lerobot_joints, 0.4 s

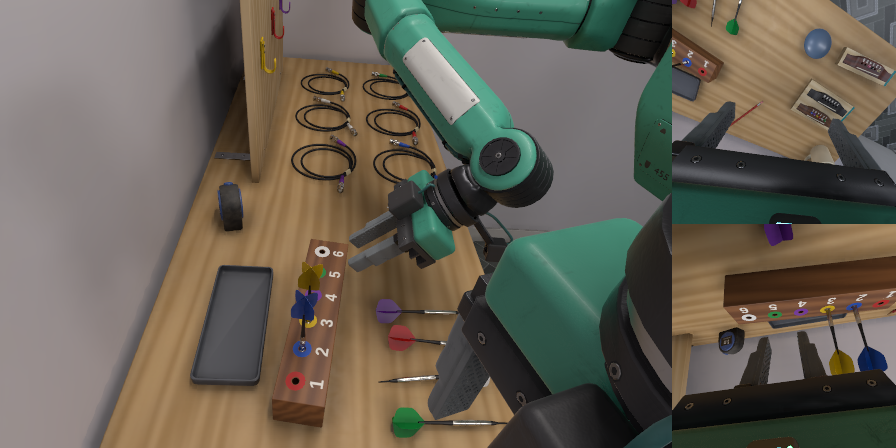R joints 88 28 -104 120 -138 99 -65, 567 -114 903, 64 -27 -71, 36 93 -3, 32. L joints 109 38 -96 85 105 -97 48, 647 223 1096, 0 0 -100, 0 100 0, 110. Torso joints 588. Camera 747 231 1292, -28 -69 -67, -95 31 8
{"right_j1.pos": 88.3, "right_j2.pos": 27.7, "right_j3.pos": -103.9, "right_j4.pos": 120.5, "right_j5.pos": -138.3, "right_j6.pos": 99.4, "right_j7.pos": -64.9, "right_grip.pos": 29, "left_j1.pos": 109.5, "left_j2.pos": 37.8, "left_j3.pos": -95.9, "left_j4.pos": 85.3, "left_j5.pos": 104.6, "left_j6.pos": -97.3, "left_j7.pos": 47.7, "left_grip.pos": 100, "t1.pos": 588.2}

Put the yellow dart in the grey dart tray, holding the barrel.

{"right_j1.pos": 91.2, "right_j2.pos": 17.1, "right_j3.pos": -114.3, "right_j4.pos": 110.3, "right_j5.pos": -143.0, "right_j6.pos": 98.5, "right_j7.pos": -53.9, "right_grip.pos": 29, "left_j1.pos": 109.3, "left_j2.pos": 38.0, "left_j3.pos": -96.0, "left_j4.pos": 85.6, "left_j5.pos": 104.5, "left_j6.pos": -97.1, "left_j7.pos": 47.8, "left_grip.pos": 100, "t1.pos": 590.9}
